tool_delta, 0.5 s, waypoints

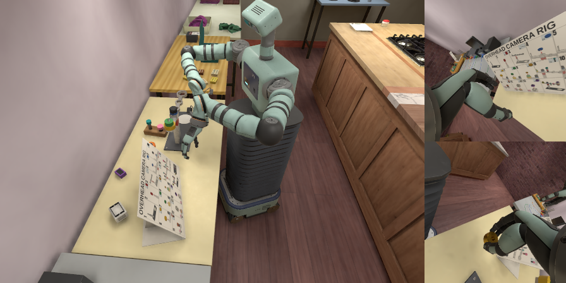R -48 786 944, 0 100 1, 25 0 -97, 22, tips 13 22 104, 17 56 105, 4 57 106. L -95 693 650, 7 100 -4, 56 -1 83, 59, tips 13 -3 105, 18 -75 105, 3 -75 106. Base. Camera 1762, -1 70 71, 100 1 0

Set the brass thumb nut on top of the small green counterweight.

R453497397500501491485t501511497i500493498m500496498 L500500500500500500501t500500500i500500500m500500500 B500500500
